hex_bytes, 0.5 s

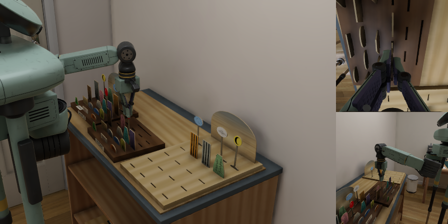R -153 649 1403, 0 100 0, 86 0 51, 2. Base. Camera 784, 0 42 91, 100 -1 0

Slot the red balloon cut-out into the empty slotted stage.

7FF8038A0800800800FFF800800800
